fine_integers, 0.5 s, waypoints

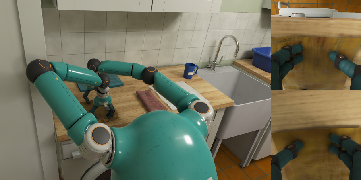R 581 71 20, 4 -3 -100, -9 -100 3, 50, tips 0 -34 146, 12 33 147, -12 33 147. L 429 79 20, 12 -6 -99, 9 99 -5, 50, tips 0 34 145, 12 -33 147, -12 -33 147. Camera -460 416 738, 75 -44 -49, -45 -89 10
58086,7076,1975,31059,-1423,584,5001,0,-3397,14554,1151,3334,14651,-1151,3294,14656,42904,7891,2006,1293,30179,-790,5004,0,3412,14510,1152,-3323,14651,-1151,-3280,14670

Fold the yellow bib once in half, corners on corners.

58120,6919,1495,31155,-1445,646,4827,0,-3159,14555,1152,3029,14649,-1151,3022,14651,42959,7826,1577,1379,30213,-571,4909,0,3192,14573,1152,-3055,14647,-1151,-3035,14667
